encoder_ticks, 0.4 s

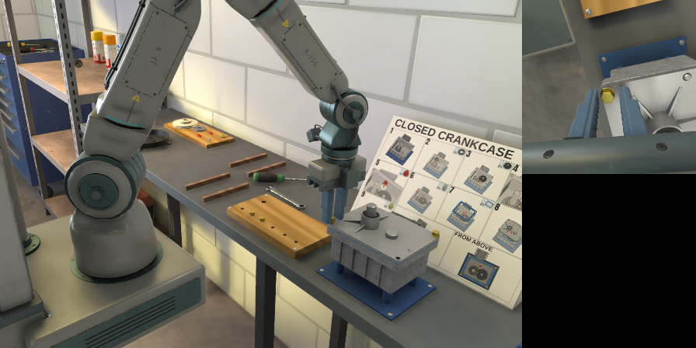R joints 39 20 12 119 -6 41 -103, 431 -201 144, 0 0 -100, 99 -16 0, 21. Torso joints 552. Base. Camera -214 -694 582, 61 68 -40, 75 -66 2
2493,2278,2188,3406,1978,2516,871,21,552,0,0,2048

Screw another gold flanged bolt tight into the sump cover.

2559,2282,2265,3408,1940,2515,559,21,552,0,0,2048
